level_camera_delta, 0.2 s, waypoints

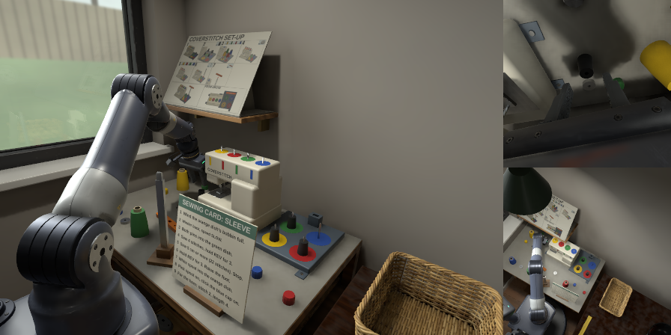R -195 436 1046, 17 95 26, -85 1 53, 48. Base. Camera 520, 1 33 94, 100 -4 0

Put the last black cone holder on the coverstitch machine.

R504517504500499500500
